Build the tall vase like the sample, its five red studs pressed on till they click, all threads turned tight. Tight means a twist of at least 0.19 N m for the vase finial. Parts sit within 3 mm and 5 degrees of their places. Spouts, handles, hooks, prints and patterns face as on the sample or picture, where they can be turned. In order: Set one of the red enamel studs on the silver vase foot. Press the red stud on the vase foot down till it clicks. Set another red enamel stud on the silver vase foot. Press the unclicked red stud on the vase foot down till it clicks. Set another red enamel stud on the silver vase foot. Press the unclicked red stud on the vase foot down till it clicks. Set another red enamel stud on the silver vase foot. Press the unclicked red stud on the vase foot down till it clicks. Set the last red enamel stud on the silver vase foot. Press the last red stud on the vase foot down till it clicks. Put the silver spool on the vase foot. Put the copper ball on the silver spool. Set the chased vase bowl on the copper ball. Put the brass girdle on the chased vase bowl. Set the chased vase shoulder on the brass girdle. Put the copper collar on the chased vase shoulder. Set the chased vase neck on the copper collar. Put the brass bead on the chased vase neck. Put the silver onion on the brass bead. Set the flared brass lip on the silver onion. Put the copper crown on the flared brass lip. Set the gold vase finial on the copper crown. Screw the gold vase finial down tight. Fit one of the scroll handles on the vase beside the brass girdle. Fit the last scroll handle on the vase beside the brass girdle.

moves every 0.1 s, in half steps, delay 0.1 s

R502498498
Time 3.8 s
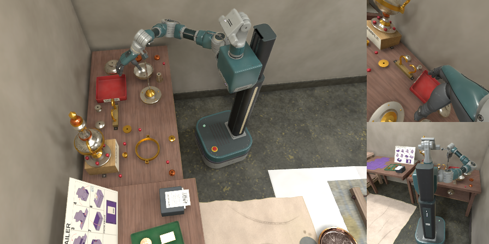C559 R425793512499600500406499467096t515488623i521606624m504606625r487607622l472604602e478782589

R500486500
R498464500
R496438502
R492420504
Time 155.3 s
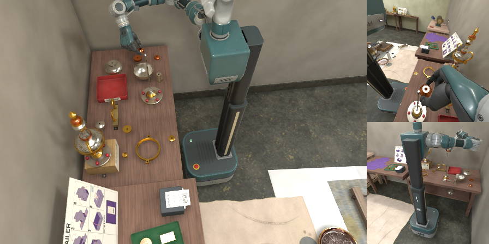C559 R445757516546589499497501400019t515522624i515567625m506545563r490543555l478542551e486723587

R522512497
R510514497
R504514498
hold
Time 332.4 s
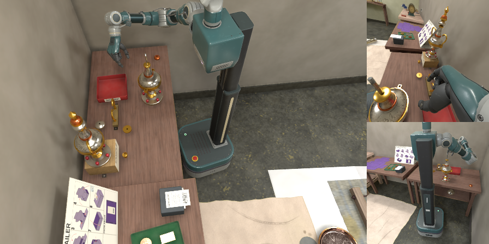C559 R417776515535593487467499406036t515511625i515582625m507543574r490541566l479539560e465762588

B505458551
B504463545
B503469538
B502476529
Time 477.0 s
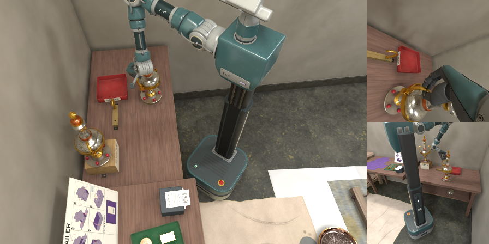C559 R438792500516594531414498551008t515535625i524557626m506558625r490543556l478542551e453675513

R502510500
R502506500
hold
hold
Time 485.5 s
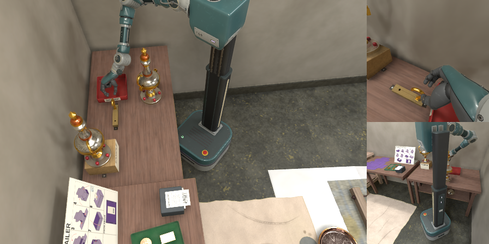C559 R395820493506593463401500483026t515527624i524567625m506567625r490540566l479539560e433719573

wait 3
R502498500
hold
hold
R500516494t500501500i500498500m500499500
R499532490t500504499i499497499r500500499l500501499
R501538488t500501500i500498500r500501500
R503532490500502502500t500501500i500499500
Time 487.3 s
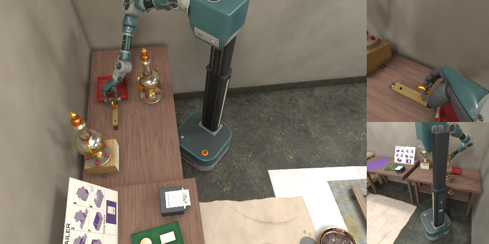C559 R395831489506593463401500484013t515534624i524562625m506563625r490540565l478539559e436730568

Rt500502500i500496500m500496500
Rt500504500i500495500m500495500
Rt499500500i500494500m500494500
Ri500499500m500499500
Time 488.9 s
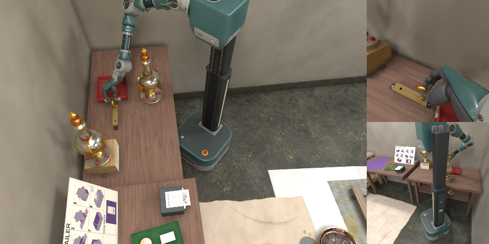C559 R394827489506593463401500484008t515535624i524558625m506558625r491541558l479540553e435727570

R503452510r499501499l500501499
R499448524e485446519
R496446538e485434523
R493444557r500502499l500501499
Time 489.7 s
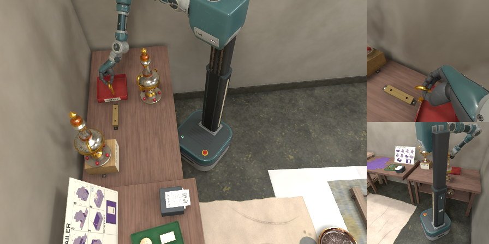C559 R392808507506593463401500484008t515536624i524558625m506558625r490543556l478542551e431700579

hold
R502498500
hold
hold
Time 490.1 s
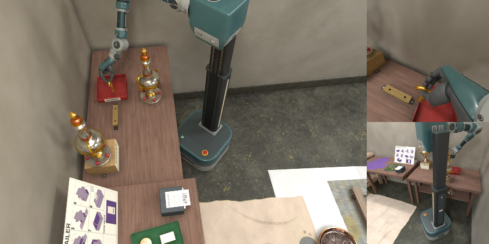C559 R392807507506593463401500484008t515536624i524558625m506558625r490543556l478542551e431699579

hold
B497503495
B488510482
B477520464
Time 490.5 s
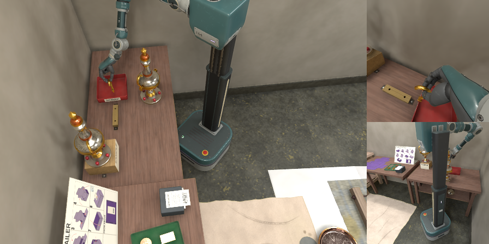C559 R393808510506593463401500486008t515536624i524558625m506558625r490543556l478542551e434699581

B467529448
B461535439
B461535439
B466530447
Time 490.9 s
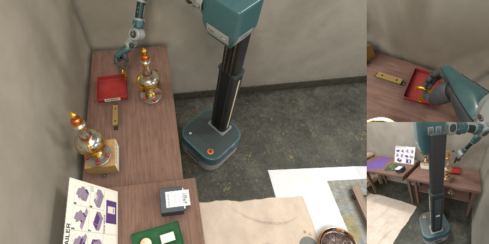C559 R413807535500593462400500500008t515536624i524558625m506558625r490543556l478542551e457698596

B476521462
B489510482
hold
hold
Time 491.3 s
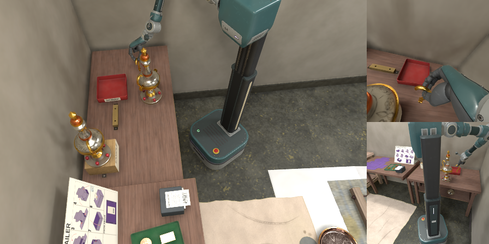C559 R428807549496593462401499510008t515536624i524558625m506558625r490543556l478542551e483699608

hold
hold
hold
hold
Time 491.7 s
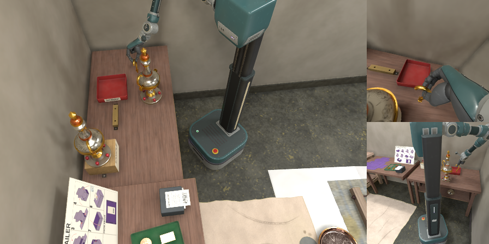C559 R426807548496593462400500510008t515536624i524558625m506558625r490543556l478542551e481699607

hold
hold
hold
R520480495500506500500
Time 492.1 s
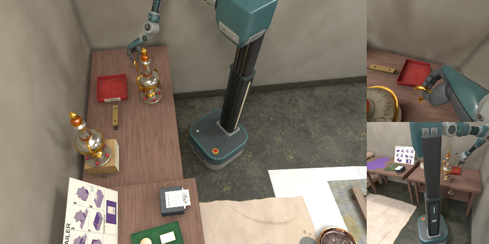C559 R426807548496593463400500510008t515536624i524558625m506558625r490543556l478542551e482699607

R540460492500514500500
R557440486500520500500
R569428482500526500500
R579420479500528500500
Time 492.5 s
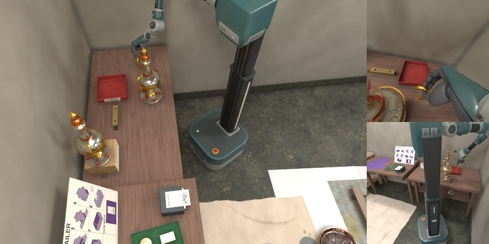C559 R437796545491593463403500524008t515536624i524558625m506558625r490543556l478542551e481688607

R581418479500530500500
R577424481500530500500
R571436482500526500500
R549478487500516500500
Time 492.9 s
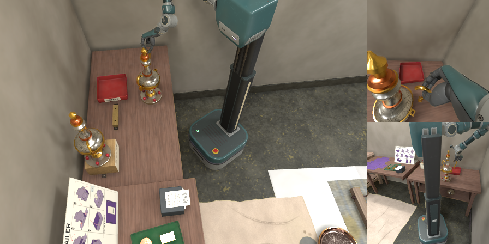C559 R450781542484593466409500542008t515536624i524558625m506558625r490543556l478542551e480681607

R524518493500508500500
R508526498
R504512498t502508498m500494497
hold
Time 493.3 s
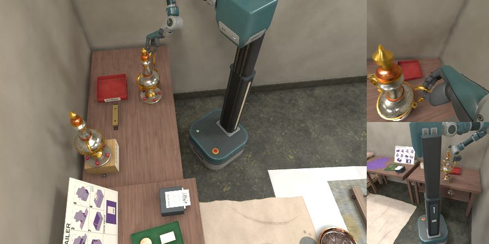C559 R455783541482593467412500547008t515536624i524558625m506558625r490543556l478542551e481686607

R504498498
hold
hold
hold
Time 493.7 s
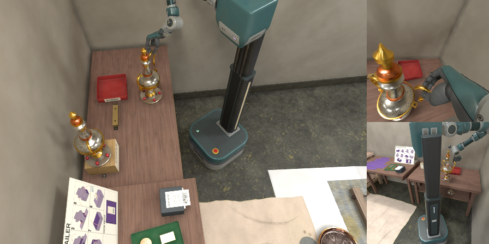C559 R455783541482593467412500547008t516535624i524558625m507558625r490543556l478542551e481687607

R507506486
R510512473502498502500
R511516475
R507514486
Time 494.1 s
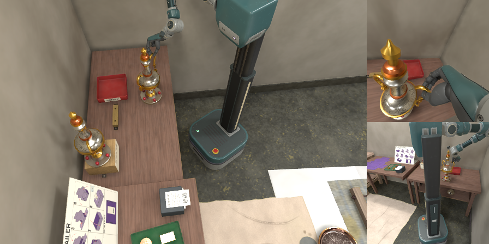C559 R456785538482593467411499546008t516535624i524558625m507557625r490543556l478542551e481692607

R504514496
R504512498500498500500
R504510500
R502508500
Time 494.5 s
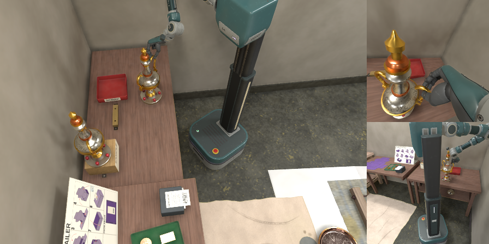C559 R456789537482593467411499545008t516535624i524558625m507557625r490543556l478542551e482698607

R504506500
Rt500509497m499496498
hold
hold
hold
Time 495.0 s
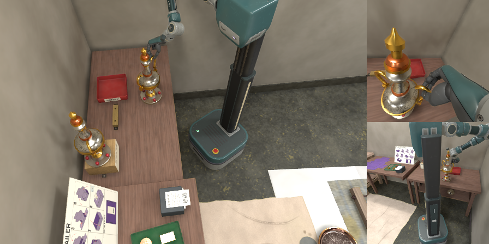C559 R456789537482593467411498545007t516535624i524558625m506557624r490543556l478542551e482698607

R502498498
R502492498
R504492496
R506492494
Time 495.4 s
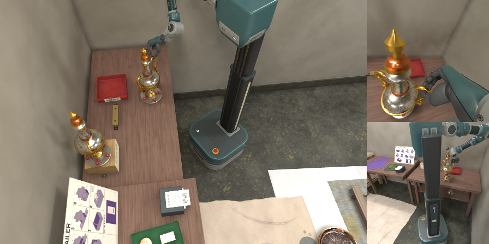C559 R456788536482593467411499545008t515535624i524558625m506558625r490543556l478542551e482697607

hold
hold
R502498498
hold
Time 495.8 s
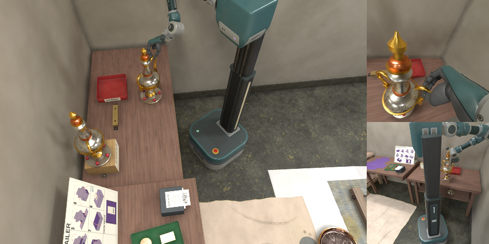C559 R457788536482593467411499545008t515535624i524558625m506558625r490543556l478542551e482698607

hold
hold
R502502500
R502506500
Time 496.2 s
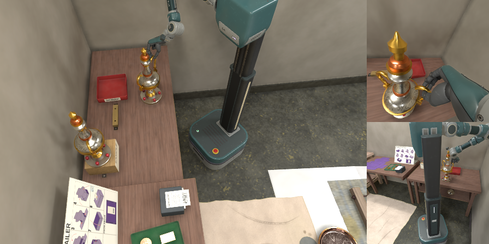C559 R456788536482593467411499545008t515535624i524558625m506558625r490543556l478542551e482698607

R502508500
R502506500
hold
R504500498
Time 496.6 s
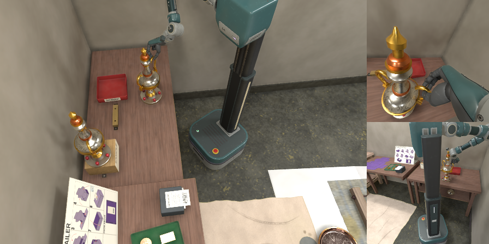C559 R456790536482593467411499545008t515535624i524558625m506558625r490543556l478542551e482699607

hold
hold
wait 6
R504504500
R506512500t500509497m500496499
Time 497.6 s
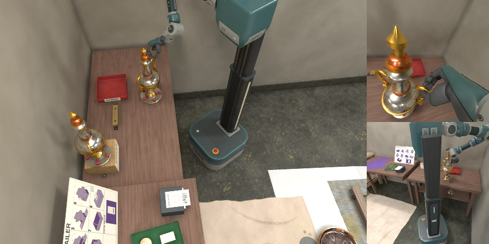C559 R456790536482593467411499545008t515535624i524558625m506558625r490543556l478542551e482700607

R506516498
R506514498
R504508498
hold
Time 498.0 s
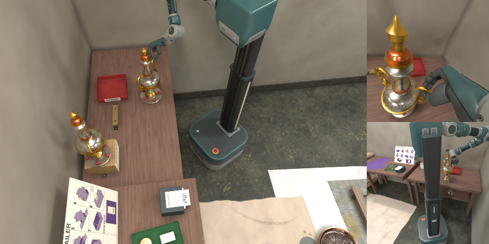C559 R457793536482593467411499545008t515535624i524558625m506558625r490543556l478542551e483703607

hold
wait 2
R502502500t501504499i500498500m500498499
Rt500499500i500499500m500499500
Ri500501500m500501500
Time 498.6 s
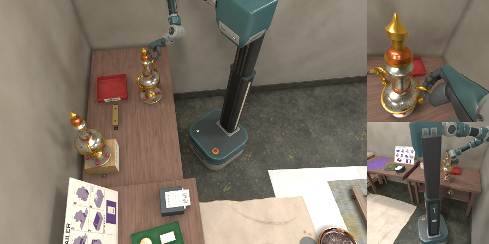C559 R457793536482593467411499545008t515535624i524558625m506558625r490543556l478542551e483703607

Rt500499500i500502500m500502500
Rt500499500i500503500m500503500
Rt500498500i500504500m500503500
Rt500494500i500506500m500506500r500499504l501498502
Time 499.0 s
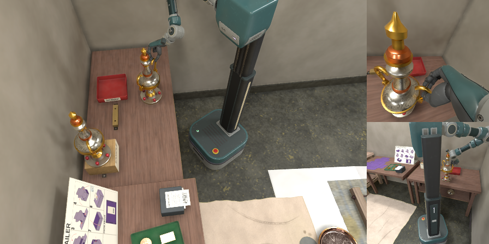C559 R457793536482593467411499545013t515532624i524560625m506561625r490543556l478542551e483703607

Rl500499503
Ri500504500m500504500r500498507l501498506
Rl500499504
R504492500r500500503
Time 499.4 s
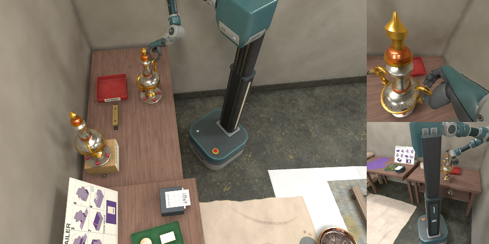C559 R457793536482593467411499545023t515528624i524566625m506566625r490541563l479540556e483703607

R506478506r500500502l500500502
R509464511r500500502
R511454515
R511454513t500494500i500506500m500506500l500500501
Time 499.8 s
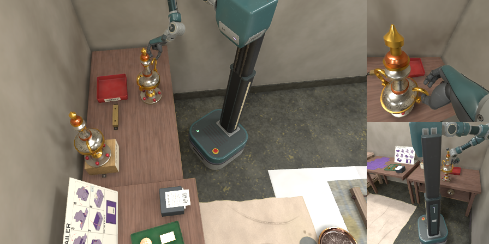C559 R458788538482593467411499545024t515527624i524566625m506566625r490541565l478540558e482698608

R511462509t500489500i500511500m500511500r500499501
R508476506l500500501
hold
R502498500
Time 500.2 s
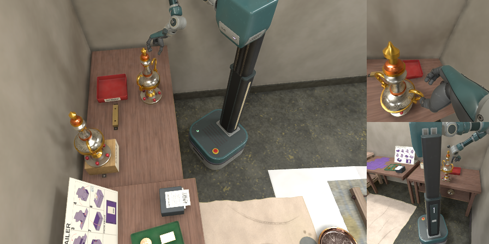C559 R459781540482593467411499545045t514517624i524577625m507577625r490540566l478540559e481687607

Rl501499501
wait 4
R487498517t501494500i500506500m500506500
R472498538t501493500i500507500m500507500
R457498557
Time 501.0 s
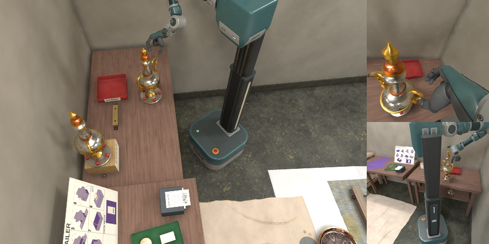C559 R458781541482593467411499545048t515515624i524578625m507578625r490540566l479539560e481685607

R450500565
R455498559
R469498544
R485496521
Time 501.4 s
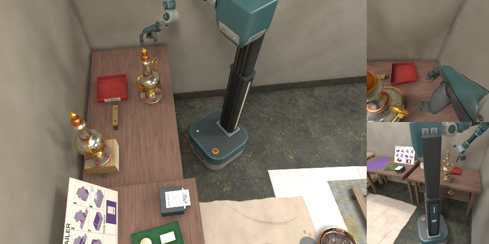C559 R447781555482593467411499545059t515510624i524584625m507584625r490540566l479539560e481669604

R496498506
hold
hold
hold
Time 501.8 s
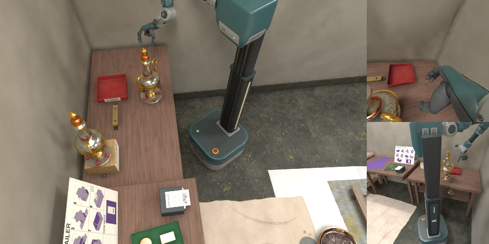C559 R446781557482593467411499545060t515510624i524584625m507584625r490540566l479539560e481668604

hold
hold
hold
hold
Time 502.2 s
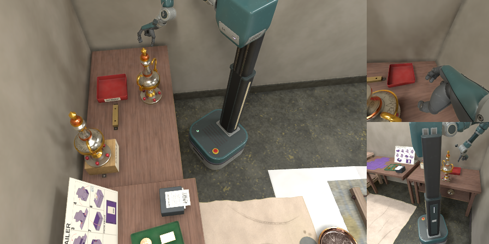C559 R446781557482593467411499545060t515510624i524584625m507584625r490540566l479539560e481669604

hold
hold
hold
hold
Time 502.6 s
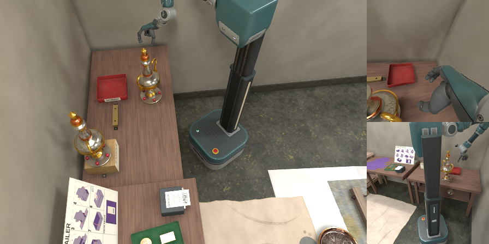C559 R446781557482593467411499545060t515510624i524584625m507584625r490540566l479539560e481669604

done
